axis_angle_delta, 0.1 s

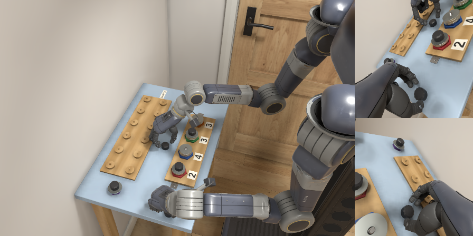R 530 6 32, 0 0 -100, 85 52 0, 36, tips 15 21 125, 23 72 126, 6 72 125, -10 40 66, -21 39 59. L 431 263 32, 0 0 -100, -85 53 0, 36, tips 15 -21 124, 24 -72 125, 6 -73 125, -10 -40 66, -21 -39 59. Base. Camera 257 710 935, 21 -67 -72, -95 -30 0

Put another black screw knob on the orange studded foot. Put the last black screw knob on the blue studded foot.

right position: 0.0 0.1 -1.2; rotation: 0.23 -0.91 0.35 0.1; thumb: 0.0 0.0 0.0; index: 0.0 0.0 0.0; middle: 0.0 -0.1 0.0; ring: 0.0 0.0 0.0; little: -0.1 0.0 0.0
left position: -0.1 -0.1 -1.2; rotation: 0.31 -0.92 0.26 0.1; thumb: 0.1 0.1 0.0; index: 0.0 0.1 0.0; middle: -0.1 0.0 0.0; ring: 0.0 0.0 -0.1; little: 0.0 0.0 0.0
base: 0.0 0.0 0.0
